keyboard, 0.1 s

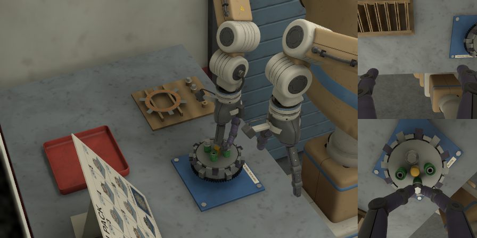R 93 1004 1102, 1 100 0, 55 -1 83, 7, tips 0 -11 146, 0 12 146. L 183 879 890, 0 100 0, -39 0 92, 126, tips 0 75 146, 0 -74 147. Base. Camera 1128, -2 64 77, 100 3 0

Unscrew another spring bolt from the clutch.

R> q13 x7
